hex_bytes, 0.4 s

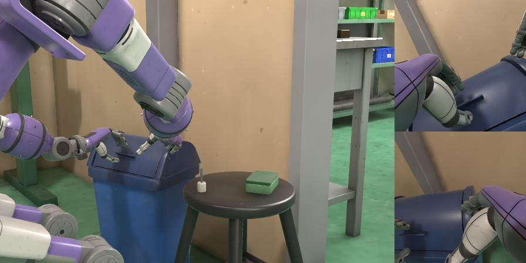R -132 380 1472, -55 68 49, 67 0 74, 96, tips 15 -12 123, 21 106 124, 6 104 125, -13 107 122. L -248 411 1553, 55 66 52, -37 75 -56, 40, tips 15 -19 124, 21 -74 125, 4 -74 125, -12 -75 122. Camera 878, 0 22 98, 100 1 0

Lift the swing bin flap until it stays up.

7FE8008098008008000008008008008008008007E481E7FF8008008008007EE88C7ED7FE7FFB1C7FE7B08008018467F880083980680083F800
